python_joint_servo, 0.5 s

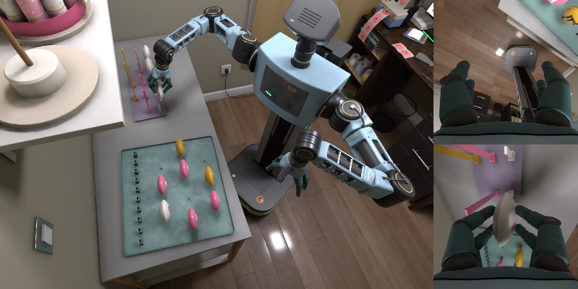R joints 108 114 -109 120 -106 80 37, 346 -513 190, 22 -11 -97, -84 48 -24, 28, tips 19 -23 130, 19 22 130, -19 23 131, -19 -23 131. L joints 82 65 -59 131 -77 110 -23, 345 222 320, 0 0 -100, 0 -100 0, 112, tips 19 66 131, 19 -66 131, -19 -66 131, -19 66 131. Torso joints 728. Base. Camera 802 298 1157, -38 -35 -86, -71 70 3
right.servo_j([1.885, 1.983, -1.904, 2.092, -1.844, 1.392, 0.653])
right.gripper.move(0.028)
right.move_thumb(0.019, -0.023, 0.130)
right.move_index(0.019, 0.022, 0.130)
right.move_middle(-0.019, 0.023, 0.131)
right.move_ring(-0.019, -0.023, 0.131)
left.servo_j([1.428, 1.135, -1.030, 2.285, -1.337, 1.918, -0.395])
left.gripper.move(0.112)
left.move_thumb(0.019, 0.066, 0.131)
left.move_index(0.019, -0.066, 0.131)
left.move_middle(-0.019, -0.066, 0.131)
left.move_ring(-0.019, 0.066, 0.131)
torso.move(0.728)
base.move(0.000, 0.000, 0.000)

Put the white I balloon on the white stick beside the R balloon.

right.servo_j([1.911, 2.020, -1.850, 1.811, -1.785, 1.384, 0.314])
right.gripper.move(0.013)
right.move_thumb(0.019, -0.017, 0.129)
right.move_index(0.019, 0.013, 0.128)
right.move_middle(-0.019, 0.013, 0.128)
right.move_ring(-0.019, -0.012, 0.128)
left.servo_j([1.425, 1.135, -1.031, 2.286, -1.341, 1.916, -0.396])
torso.move(0.729)
